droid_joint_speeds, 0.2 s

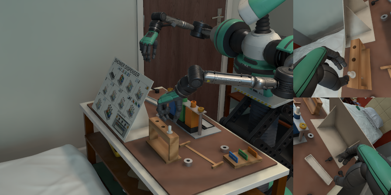R joints -44 80 72 115 101 -74 -13, 420 -390 1056, 0 0 -100, 86 50 0, 37, tips 15 21 124, 24 73 125, 6 73 125, -10 40 67, -21 39 60. L joints 97 40 -82 67 109 -67 -39, 631 166 1002, 0 0 -100, -47 88 0, 22, tips 15 -28 124, 24 -65 125, 6 -66 125, -10 -41 66, -21 -39 59. Torso joints 239. Base. Camera 1271 1227 1627, -42 -82 -40, -89 46 -1

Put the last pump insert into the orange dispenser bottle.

[0.00, 0.00, 0.00, 0.00, 0.00, 0.00, 0.00, 0.62, 0.000, 0.000, 0.000, 0.000, 0.000, 0.000, 0.000, 0.000, 0.000, 0.000, 0.000, 0.000, 0.000, 0.000, 0.000, -0.05, 0.01, 0.00, 0.02, -0.01, 0.04, -0.01, 0.77, 0.000, 0.000, 0.000, 0.000, 0.000, 0.000, 0.000, 0.000, 0.000, 0.000, 0.000, 0.000, 0.000, 0.000, 0.000, 0.000, 0.000, 0.000, 0.00]
